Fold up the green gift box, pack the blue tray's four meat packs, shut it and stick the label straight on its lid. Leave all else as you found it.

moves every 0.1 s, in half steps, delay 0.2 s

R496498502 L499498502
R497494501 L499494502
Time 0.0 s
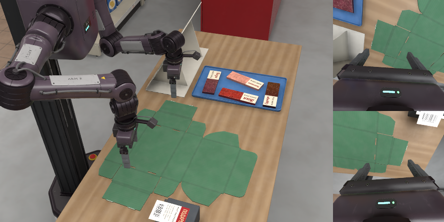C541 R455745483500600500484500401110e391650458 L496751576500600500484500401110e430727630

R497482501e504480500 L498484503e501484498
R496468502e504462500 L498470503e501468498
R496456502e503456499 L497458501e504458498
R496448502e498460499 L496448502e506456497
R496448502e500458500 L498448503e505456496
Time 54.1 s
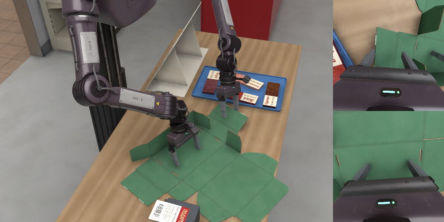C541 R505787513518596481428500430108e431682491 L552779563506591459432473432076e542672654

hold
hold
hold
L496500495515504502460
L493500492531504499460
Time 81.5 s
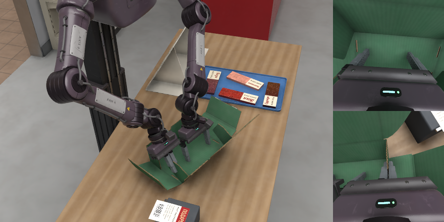C541 R492777488536586463429499430003e419665476 L515788519518597481429500430110e519684600

R480532523 L494458519e529498526
R483530518508498507500 L491422525e543496541
R487528515502496501500e513510505 L490408526e535498543
R491524511498498496500 L483416534500498500460e521504544
R493520508496498495500 L476430546500498500460e510510547
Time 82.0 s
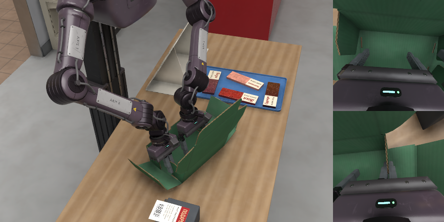C541 R489781491525594475429500430003e419666477 L514779522518597481429500430110e525683606

R493518508498498496500 L469450558501500498460e502514552
R494514506500498500500 L461476572e500516556
L455494578e501512558
L453502582500500500460e504508558
L458516573500500500460e509498544
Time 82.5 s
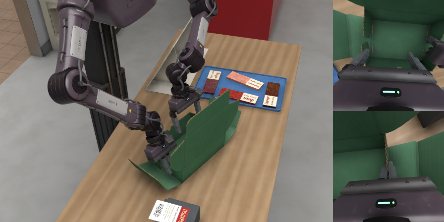C541 R488783492531590469429500430002e420667478 L506763536519597482429500429102e528686620

L469544554500500500467e515490518
L487552527e515488497
L506532501e508494491
L514512487e501498489
L515502486e500498491
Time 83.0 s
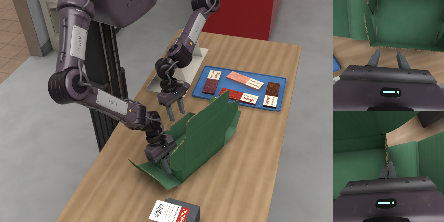C541 R488783492530590469429500430002e420667478 L497771552519596482429500429041e531685629

L510498490e500500493
Le500500496
L502500501
hold
hold
